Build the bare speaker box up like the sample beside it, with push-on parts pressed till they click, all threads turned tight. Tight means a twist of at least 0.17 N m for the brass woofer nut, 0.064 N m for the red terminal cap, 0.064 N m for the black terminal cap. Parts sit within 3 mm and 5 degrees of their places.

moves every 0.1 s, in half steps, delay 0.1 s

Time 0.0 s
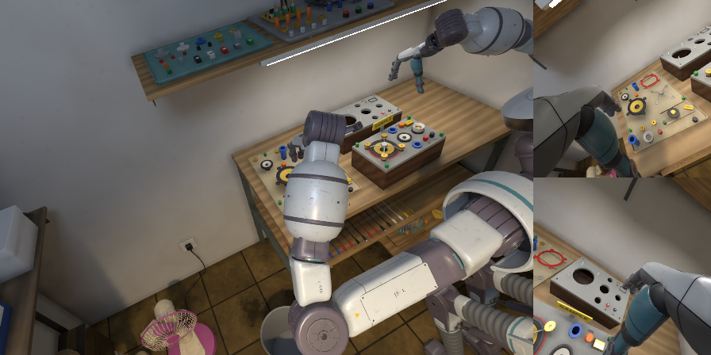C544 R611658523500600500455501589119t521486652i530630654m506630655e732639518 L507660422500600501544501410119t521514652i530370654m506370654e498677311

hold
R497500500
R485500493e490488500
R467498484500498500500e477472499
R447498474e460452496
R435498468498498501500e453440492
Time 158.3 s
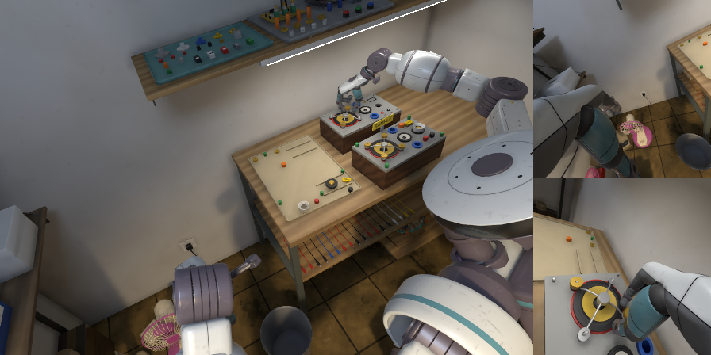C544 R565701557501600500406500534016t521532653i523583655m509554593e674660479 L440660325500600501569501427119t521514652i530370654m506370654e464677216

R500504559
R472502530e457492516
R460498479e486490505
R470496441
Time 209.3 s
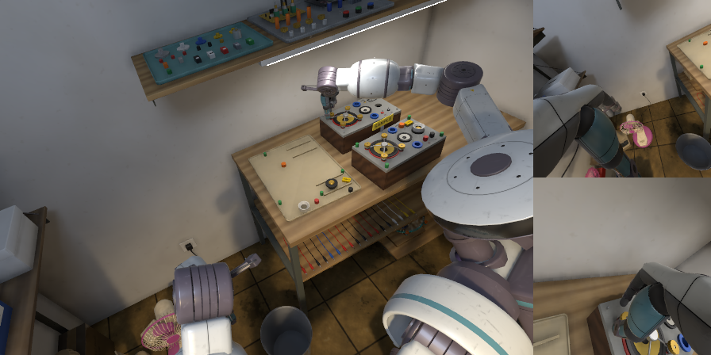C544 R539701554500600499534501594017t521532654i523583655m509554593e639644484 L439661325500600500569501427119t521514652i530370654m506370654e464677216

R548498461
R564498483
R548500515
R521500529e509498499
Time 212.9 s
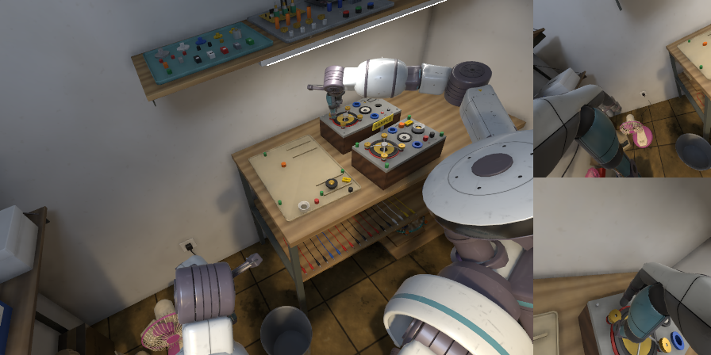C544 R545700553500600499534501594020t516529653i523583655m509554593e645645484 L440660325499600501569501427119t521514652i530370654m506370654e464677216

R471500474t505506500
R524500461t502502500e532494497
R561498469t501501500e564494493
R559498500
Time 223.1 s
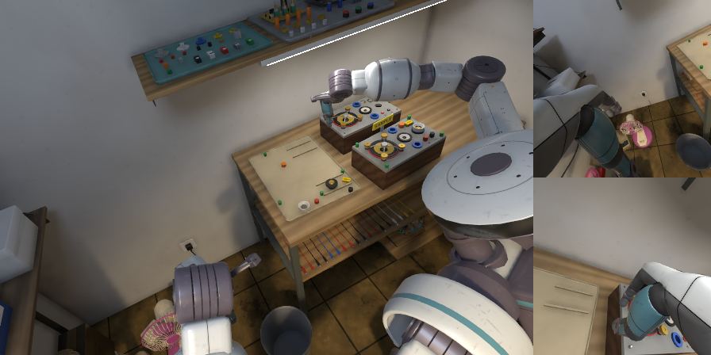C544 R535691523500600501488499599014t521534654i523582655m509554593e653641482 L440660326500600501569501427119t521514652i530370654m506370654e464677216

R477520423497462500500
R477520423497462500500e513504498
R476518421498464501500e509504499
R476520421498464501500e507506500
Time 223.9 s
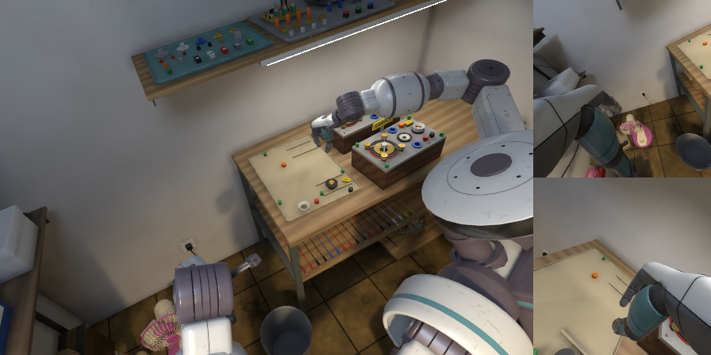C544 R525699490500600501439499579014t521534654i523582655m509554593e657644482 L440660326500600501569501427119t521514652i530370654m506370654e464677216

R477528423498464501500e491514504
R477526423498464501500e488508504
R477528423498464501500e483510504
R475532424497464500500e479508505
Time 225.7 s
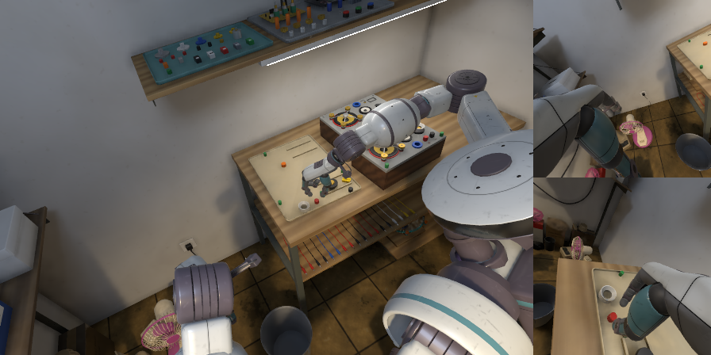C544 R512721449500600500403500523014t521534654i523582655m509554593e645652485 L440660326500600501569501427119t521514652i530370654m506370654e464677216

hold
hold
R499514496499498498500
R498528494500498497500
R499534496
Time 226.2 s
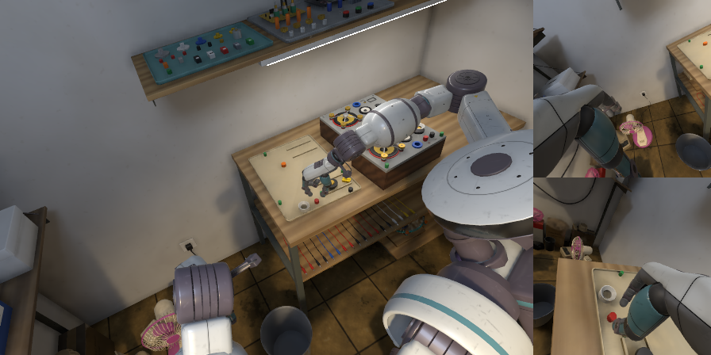C544 R513722448500600499403500523014t521534654i523582655m509554593e645653485 L440660326500600501569501427119t521514652i530370654m506370654e464677216

R499530498
R500522500
R500514500
hold
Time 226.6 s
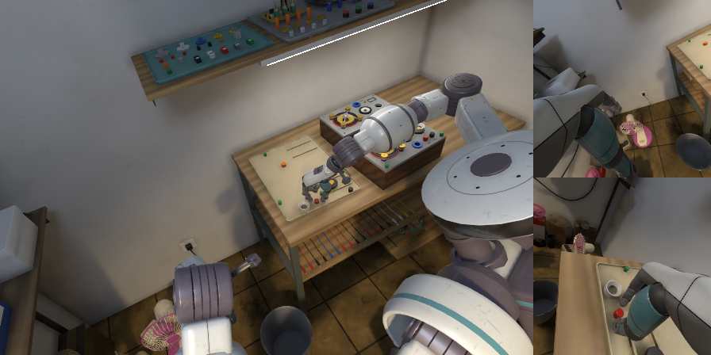C544 R512728448501600500403501523014t521534654i523582655m509554593e644656486 L440660326500600501569501427119t521514652i530370654m506370654e464677216

hold
hold
Rt500505500i500495500
Rt500506500i501494500
Rt500507500i501494500
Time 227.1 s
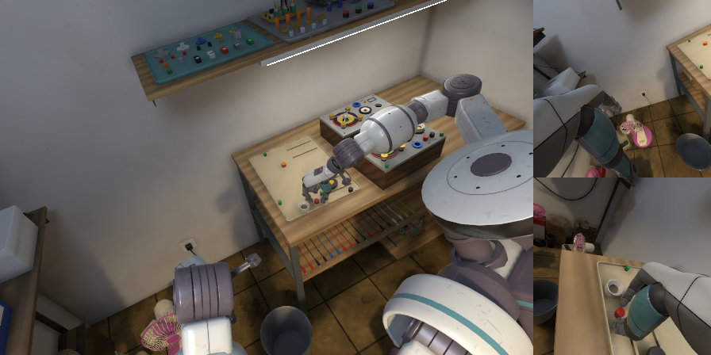C544 R512729448501600500403501523013t521535654i523582655m509554593e644656486 L440660326500600501569501427119t521514652i530370654m506370654e464677216

Rt500506500i501494500
Rt500506500i500494500
Rt500503499i500497499
Rt501506498i501495498m500500498
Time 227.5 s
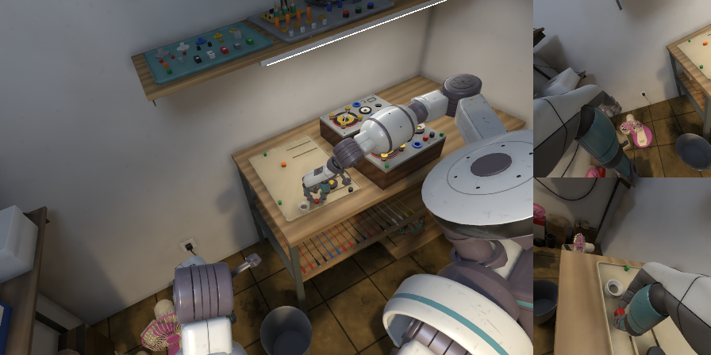C544 R512729448501600500403501523004t521541654i524576656m509554593e644656486 L440660326500600501569501427119t521514652i530370654m506370654e464677216

Rt501508497i501493497m500499496
R500498500
R500492500t501508498i501492498m500500496
R500484500m500500496e502486499
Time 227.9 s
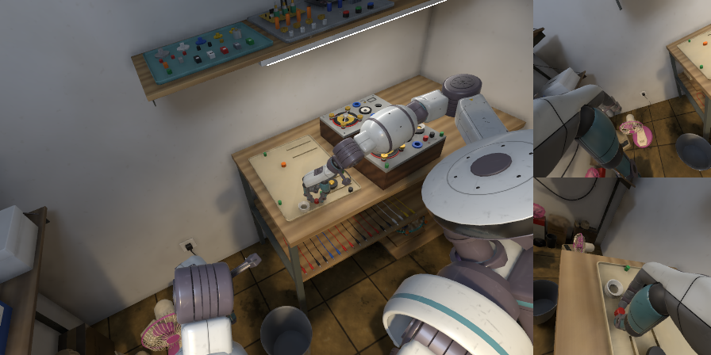C544 R512729448501600500403501523002t521542653i524575655m509553590e644656486 L440660326500600501569501427119t521514652i530370654m506370654e464677216

R500480500m500500496e504484499
R500474500e504486499
R500470500m500500496e504488499
R500476500e504488499
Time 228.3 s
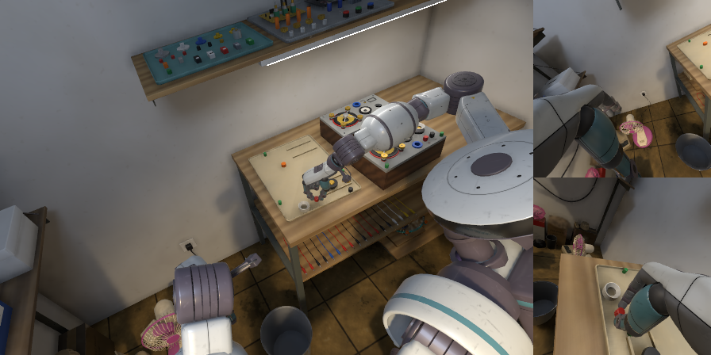C544 R512725448501600500403501523002t521542653i524575655m509554585e644654485 L440660326500600501569501427119t521514652i530370654m506370654e464677216

R500486500m500500496
R500498500
Rm500501497
hold
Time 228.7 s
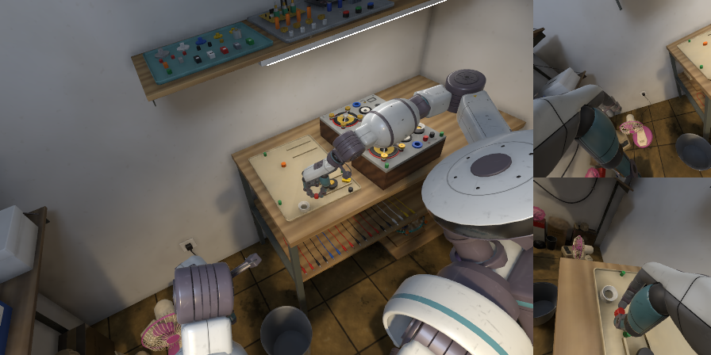C544 R513721448501600500403501523002t521542653i524575655m509554581e644652485 L440660325500600501569501427119t521514652i530370654m506370654e464677216

hold
R504476502500502500500
R509450509
R521428522500506500500e536468492
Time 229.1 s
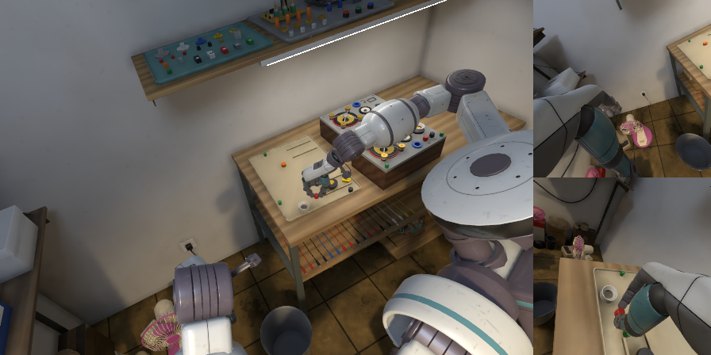C544 R513720448501600500403501523003t521542653i524575655m509555579e645652485 L440661326500600501569501427119t521514652i530370654m506370654e464677216

R534420537500510500500e551468488
R546422551500512500500e563474485
R553434560500514500500
R558444567500516500500
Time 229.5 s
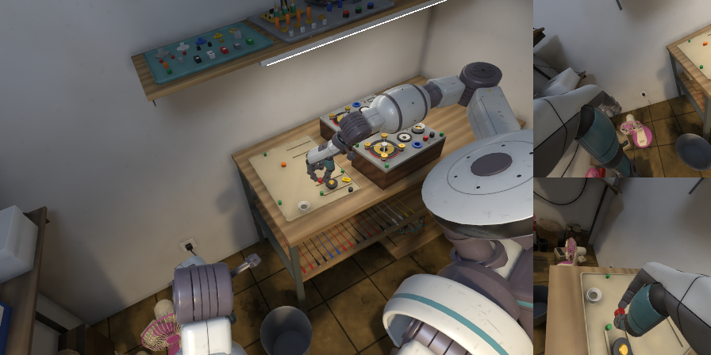C544 R519704455501600500404501529003t521542653i524575655m509555579e655646483 L440660325500600501569501427119t521514652i530370654m506370654e464677216

R562450569499518498500
R564456572499520498500e568498478
R565462574500520500500
R567466573502518499500
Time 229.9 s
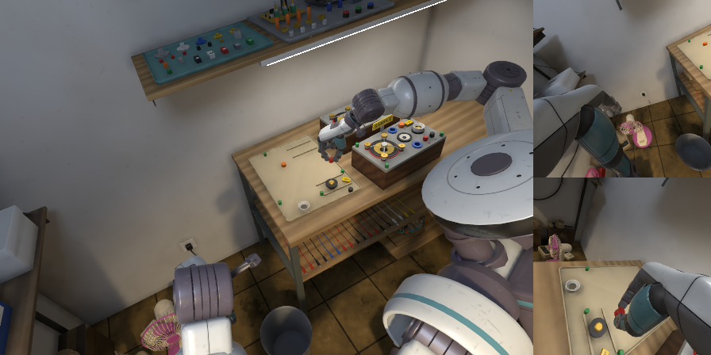C544 R532693470500600499409501541003t521542653i524575655m509555579e670646479 L440661326500600501569501427119t521514652i530370654m506370654e464678216

R566470575502518499500
R568476577500520497500e551510478
R568478577499520498500e549518479
R569480579500520500500e543528481
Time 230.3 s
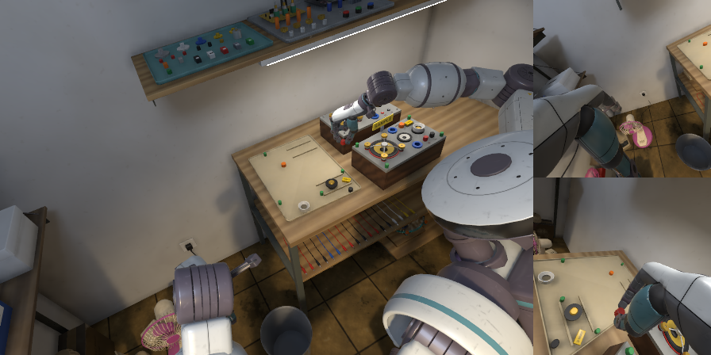C544 R546687486500600499416501554003t521542653i524575655m509555579e683649474 L440660326500600501569501427119t521514652i530370654m506370654e464678216

R570484578502520499500e540524481
R570488578502520499500e539516479
R569488579502520499500e535510480
R569492579502520499500
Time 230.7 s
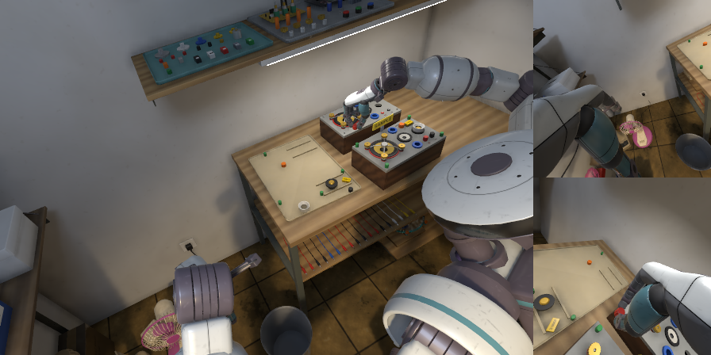C544 R561683503500600499424501565003t521542653i524575655m509555579e692654469 L440660326500600501569501427119t521514652i530370654m506370654e464678216

R570494578502520499500
R570498578500520500500
R570500580500520500500
R569504579502520499500
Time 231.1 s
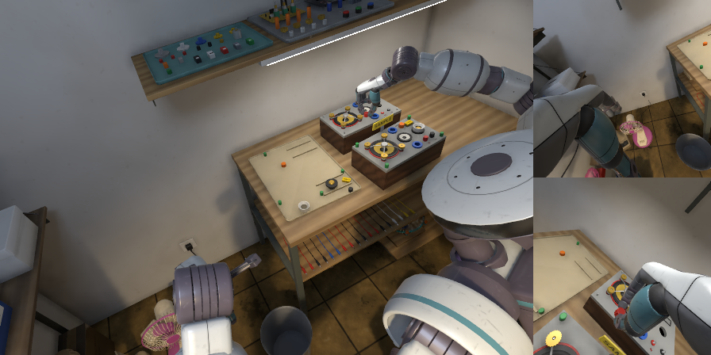C544 R576682520500600499435501576003t521542653i524575655m509555579e699656465 L440660326500600501569501427119t521514652i530370654m506370654e464677216

R570510578502522499500
R569518576502520499500
R566526575502520499500
R560538570502518499500t502508498m500501499
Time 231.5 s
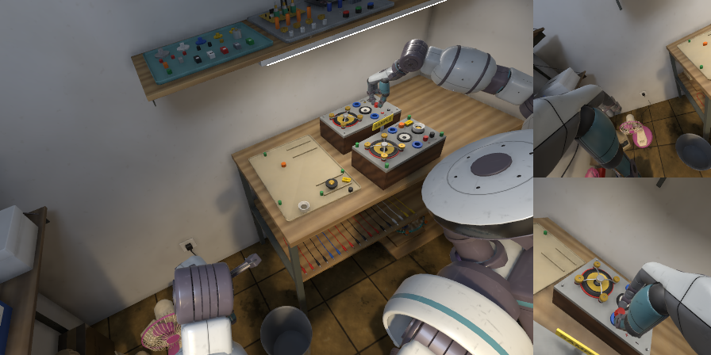C544 R591684536500600499447501585003t521542653i524575655m509555579e703659463 L440660326500600501569501427119t521514652i530370654m506370654e464677216

R550552560502514499500
R530554535502508499500
R512546513503504500500
R503526500
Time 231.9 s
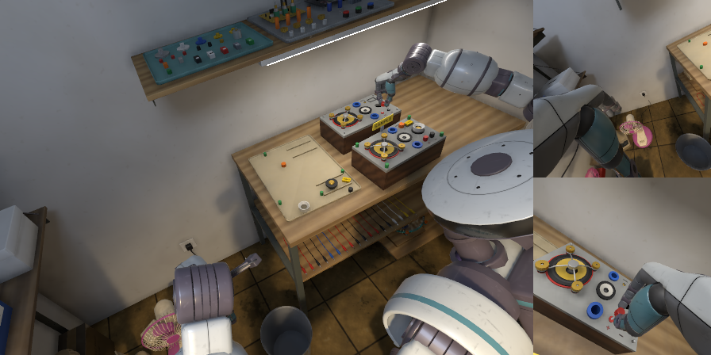C544 R601693549500600498456502590003t521542653i524575655m509556578e705661461 L440660326500600501569501427119t521514652i530370654m506370654e464677216

hold
R499500498500500500500
hold
hold
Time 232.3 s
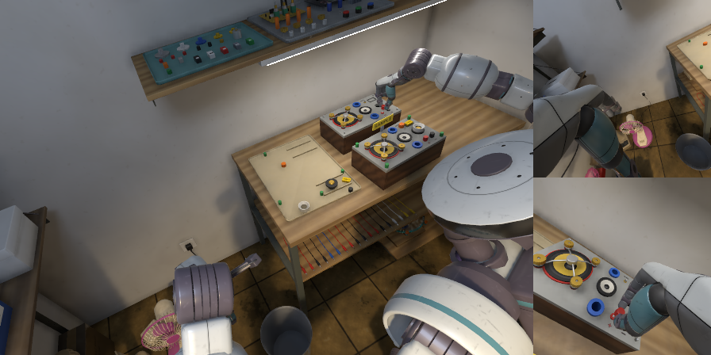C544 R602697549500600499456500590003t521542653i524575655m509556578e706662460 L440660325500600501569501427119t521514652i530370654m506370654e464677216

R498502501
R497504500
R497508500
R498508501
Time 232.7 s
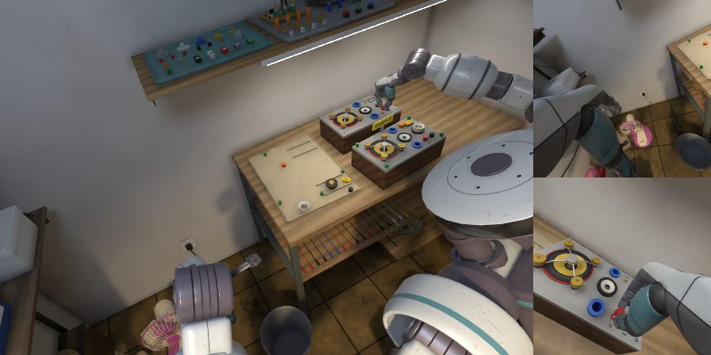C544 R601697549500600499456501590003t521542653i524575655m509556578e706662461 L440660326500600501569501427119t521514652i530370654m506370654e464677216

hold
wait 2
R500502500t502510497i501490497
R502504499
R503506500
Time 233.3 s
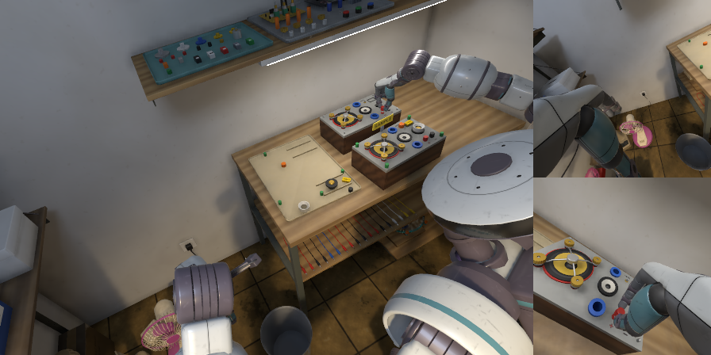C544 R601698549500600499456501590003t521542653i524575655m509556578e706662461 L440660326500600501569501427119t521514652i530370654m506370654e464677216

R501508502
R500510500
R500512500
R500510500
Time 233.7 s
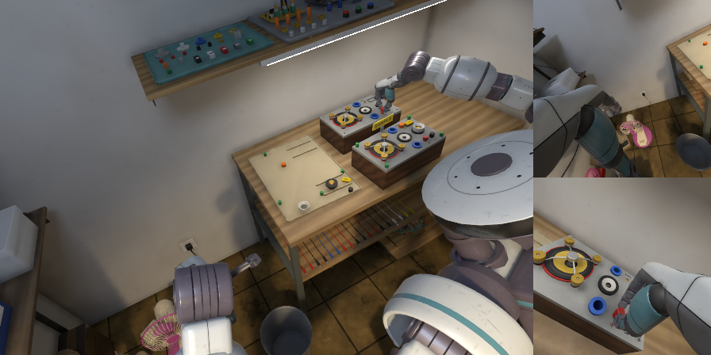C544 R601700549500600499456501590003t522542653i524575655m509556578e707663460 L440660326500600501569501427119t521514652i530370654m506370654e464677216

R500508500
R500506500
hold
hold
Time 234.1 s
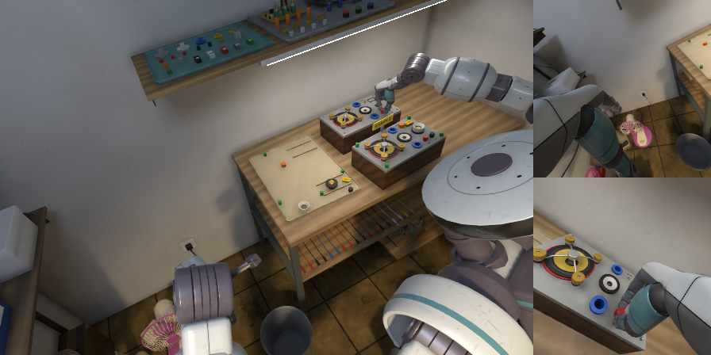C544 R601701549500600499456500590004t522541653i524575655m509556578e707663460 L440660325500600501569501427119t521514652i530370654m506370654e464677216

Rt501505499i501495499
Rt500501500i500499500
Rt500499500i500501500
hold
Rt500499500i500501500
Rt500499500i500501500
Rt500495500i499505500
hold
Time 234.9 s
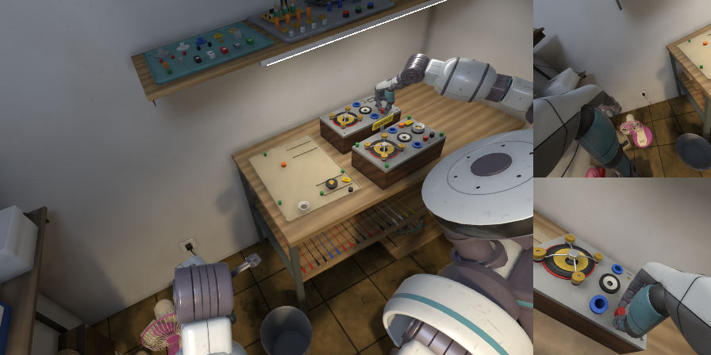C544 R601702549500600499456501590006t522539653i524576655m509556578e707663460 L440660326500600501569501427119t521514652i530370654m506370654e464677216

Rm500500502
Rt500499500i500501500m500499506
R509500499m500500507
R528500495m500499505
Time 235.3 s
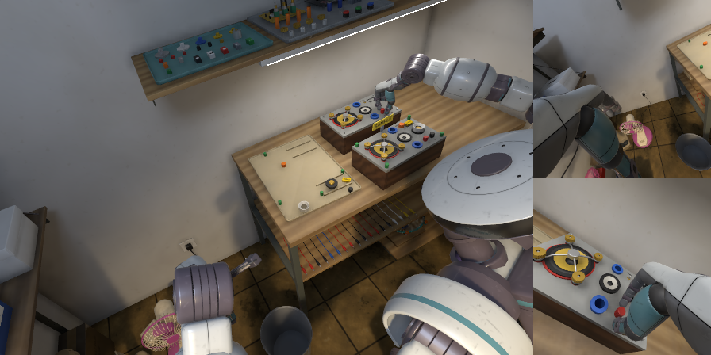C544 R601702549500600499456501590012t521535653i523581655m509555580e707663460 L440660326500600501569501427119t521514652i530370654m506370654e464677216

R528500505m500497506
R506500525m500498506
R471500525
R443502499502500499500
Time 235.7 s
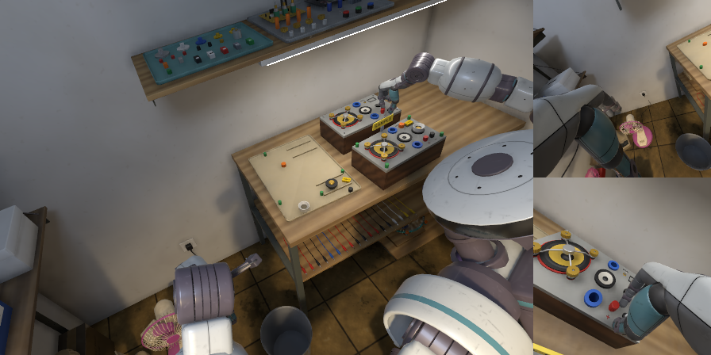C544 R605702550500600499456500590011t521535653i523581655m509552588e708663459 L440660325499600501569501427119t521514652i530370654m506370654e464677216

R452500471m499501502
R483498456
R523500471t502504499m500501502
R556500502
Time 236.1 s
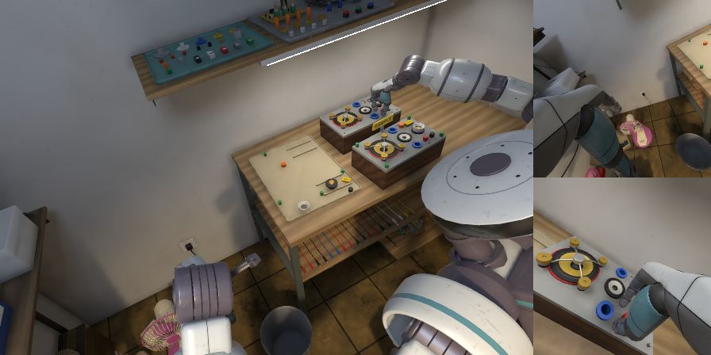C544 R597702547500600500456500590012t521534654i523581655m508553592e705663461 L440661326500600500569501427119t521514652i530370654m506370654e464677216

R549500531t500501500m500501501
R520502545
R477500529
R444500498
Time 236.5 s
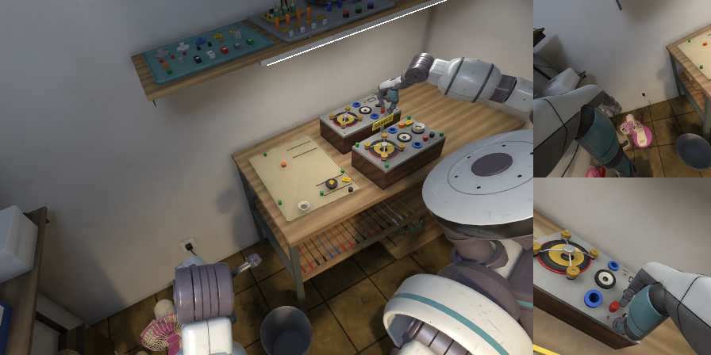C544 R605702551500600500456500590011t521536653i523581655m509554593e708663459 L440660326499600501569501427119t521514652i530370654m506370654e464677216

R451500469
R480500455
R508500463t503504499
Rt501501500
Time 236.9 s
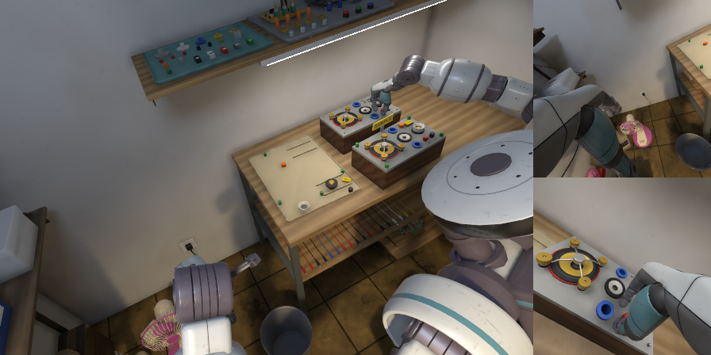C544 R597702547500600500456500590012t521535654i523581655m508555593e705663461 L440661326500600501569501427119t521514652i530370654m506370654e464677216

hold
hold
hold
hold
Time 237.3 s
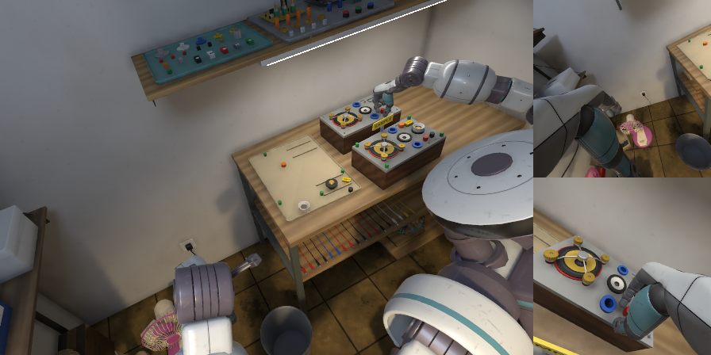C544 R598702544500600500456500590011t521536653i523581655m508555593e707663460 L440660326500600501569501427119t521514652i530370654m506370654e464677216

R532500514
R555500529
R536500540
R498500538i500496499
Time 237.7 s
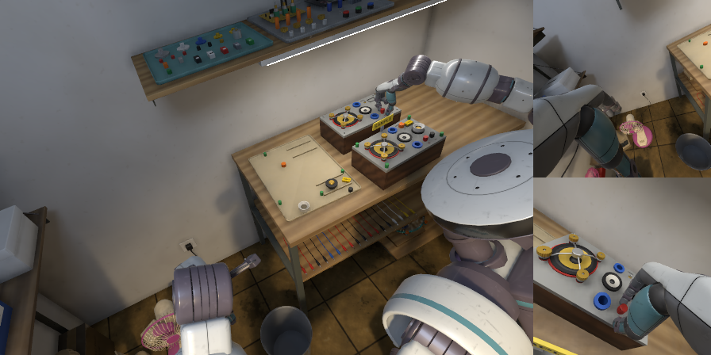C544 R603702547500600500456500590013t521536654i523584656m508555593e709664458 L440661325500600501569501427119t521514652i530370654m506370654e464677216

R458500513i500499500
R441500483
R465500461
R503500459t504505499
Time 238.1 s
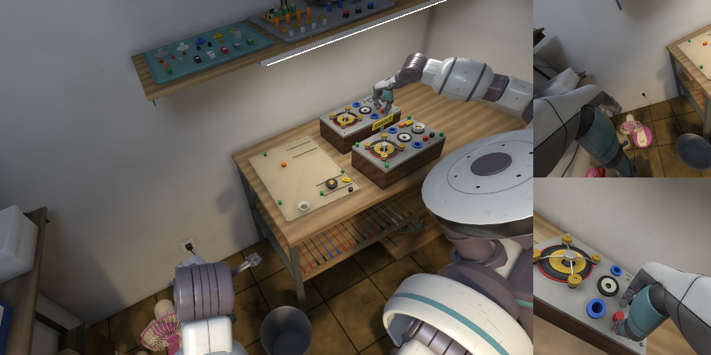C544 R599702550500600500456500590016t518532654i523580655m508555593e705663462 L440660326500600500569501427119t521514652i530370654m506370654e464677216

R544500486t501502499
R557500518
R535502539t500499500
R499502540i500496499
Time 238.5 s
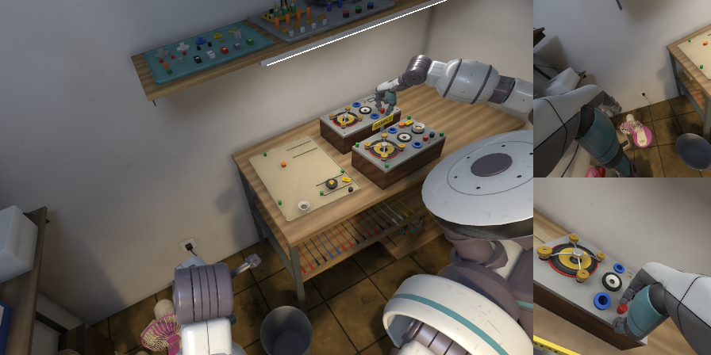C544 R603702547500600500456500590012t522536653i523584656m508555593e709664458 L440660325500600501569501427119t521514652i530370654m506370654e464677216

R458500513e470490524 Le499500498
R441500483
R462496461
R500498458t504505500
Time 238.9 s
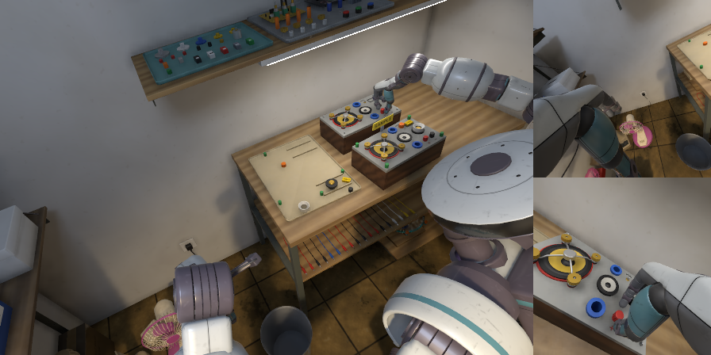C544 R599702551500600500456500590015t518531654i523580655m508555593e705663462 L440660326500600500569501427119t521514652i530370654m506370654e464677216

R544500486t501502500
R559500517
R535502539
R499502540
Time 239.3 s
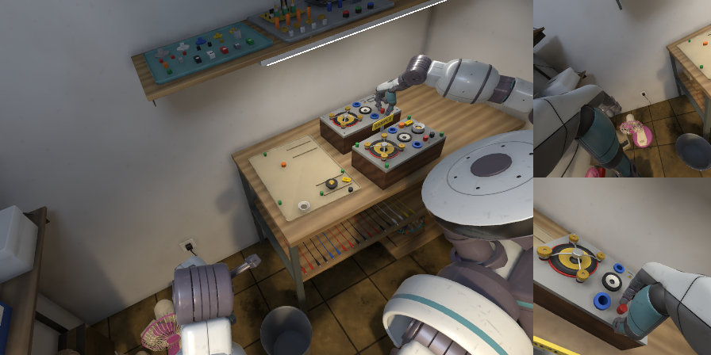C544 R603702547500600500456500590013t521536653i523584656m508555593e709664458 L440660325500600501569501427119t521514652i530370654m506370654e464677216

R456500514
R441500483
R465498461
R503498459
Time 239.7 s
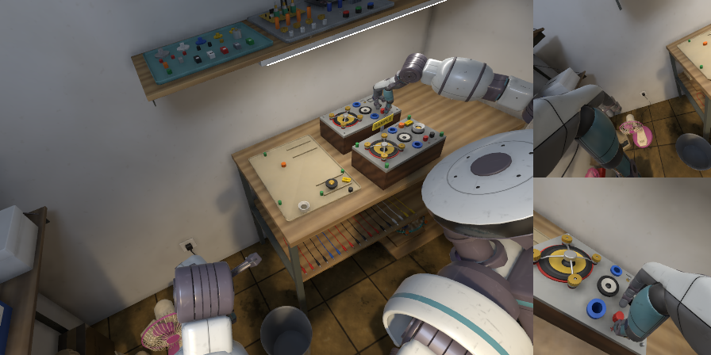C544 R599702550500600500456500590016t518531654i523580655m508555593e705663462 L440660326500600500569501427119t521514652i530370654m506370654e464677216

R542500487
R557500518
R535502539
R498502538
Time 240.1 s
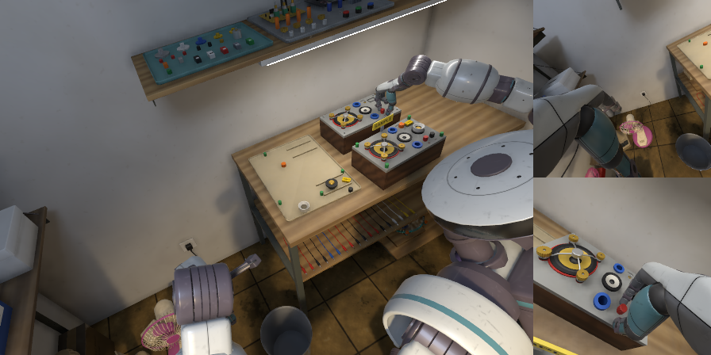C544 R603702547500600500456500590013t521535653i523583656m508555593e709664458 L440660325500600501569501427119t521514652i530370654m506370654e464677216

R458500513
R443500482
R465498461
R501498460t504505499
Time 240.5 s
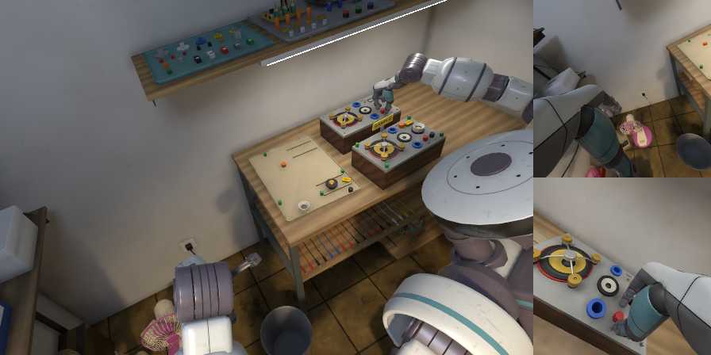C544 R599702550500600500456500590015t518532654i523580655m508555593e705663462 L440660326500600500569501427119t521514652i530370654m506370654e464677216

R542500487t501502500
R559500517
R535502539i500499500
R499502540i500496499
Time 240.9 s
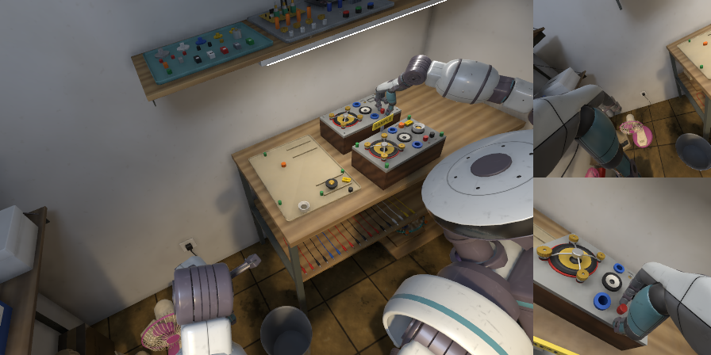C544 R603702547500600500456500590013t521536653i523584656m508555593e709664458 L440660325500600501569501427119t521514652i530370654m506370654e464677216

R458500513e470490527
R441500483e475488520 Le500500497
R465498461i500501500
R501498460t505505499
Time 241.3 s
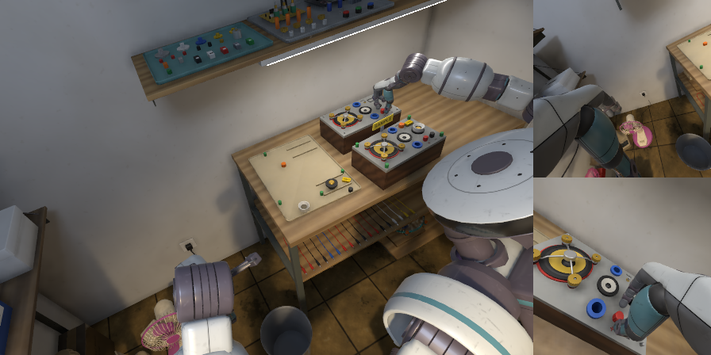C544 R599702550500600500456500590015t517532654i523580655m508555593e705662462 L440660326499600501569501427119t521514652i530370654m506370654e464677216

R541500485t501502499
R559502517
R535502539t500499500
R497500541i500496499
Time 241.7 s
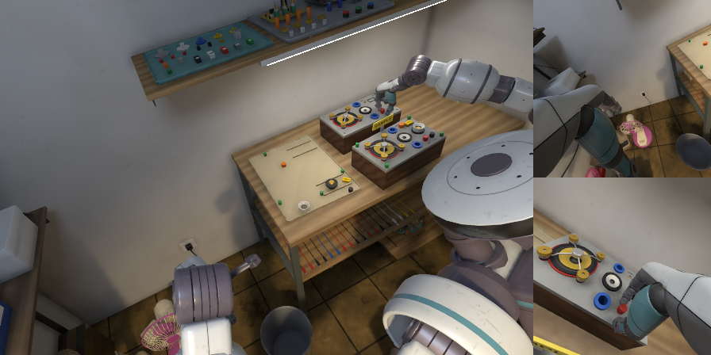C544 R603702547500600500456500590012t522536653i523584655m508555593e709663458 L440660325500600501569501427119t521514652i530370654m506370654e464677216

R456498514
R443500482i500499500
R465500461t501501500
R496500456t504505499
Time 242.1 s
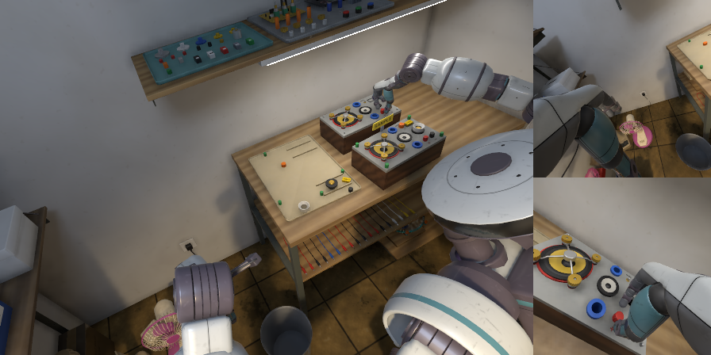C544 R599702550500600500456500590016t518531654i523580654m508555593e705663462 L440660326500600500569501427119t521514652i530370654m506370654e464677216

R512500472t501502500
R507500490
hold
hold
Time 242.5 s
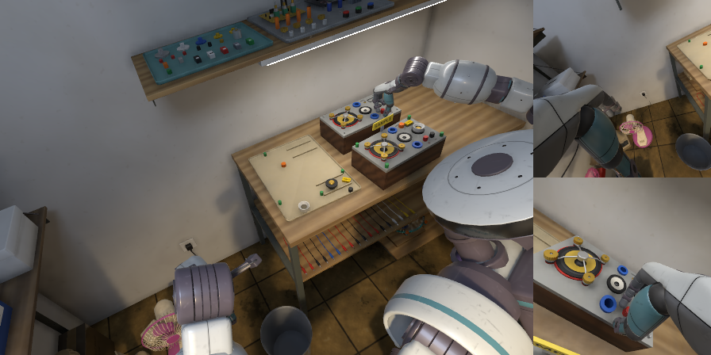C544 R599702544500600500456500590011t522536653i523580655m508555593e707663460 L440660325500600501569501427119t521514652i530370654m506370654e464677216

hold
hold
R531498512
R553500529
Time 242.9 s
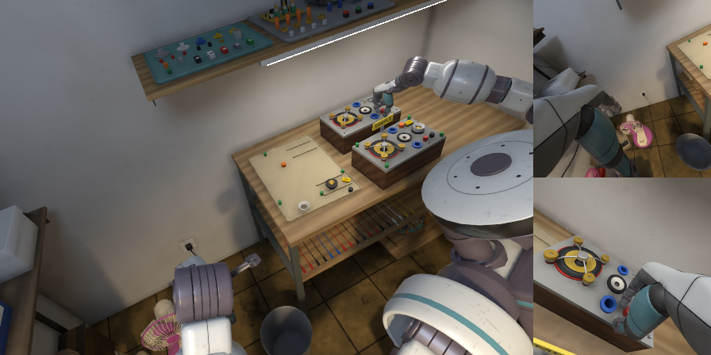C544 R598702544500600500456500590011t522536653i523580655m508555593e707663460 L440660326500600501569501427119t521514652i530370654m506370654e464677216

R537500542
R501500539
R458500513
R441502483
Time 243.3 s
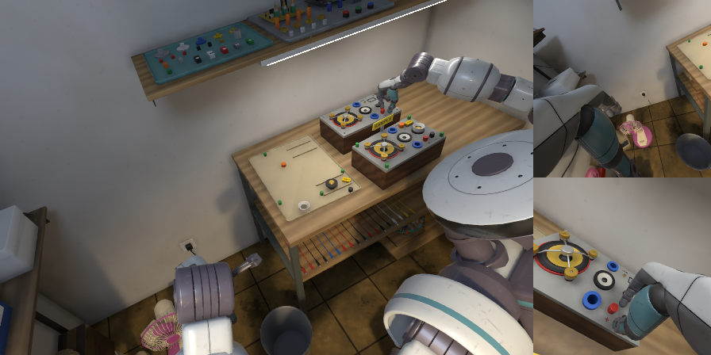C544 R604702552500600500456500590011t522536653i523581655m508555593e707663460 L440660326499600501569501427119t521514652i530370654m506370654e464677216

R465500461
R503498459t504505499
R544500486
R559500517
